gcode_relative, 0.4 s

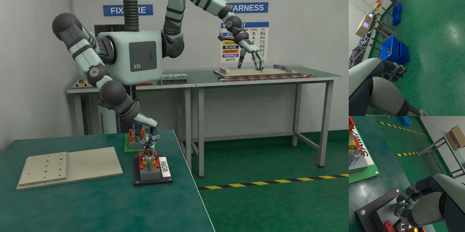R 528 -291 57, 0 0 -100, 26 97 0, 4, tips 12 31 104, 20 49 105, 5 46 104, -9 36 47. L 481 288 236, 0 0 -100, -100 0 0, 81, tips 13 10 103, 18 -89 104, 3 -89 105, -11 -90 102. Base. Camera 1299 -836 416, -73 63 -27, 66 75 -3

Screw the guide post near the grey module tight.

T1 G91 G1 X-0.5 Y-0.2 Z0.0 A-0.1 B-0.1 C-16.0 S0.0
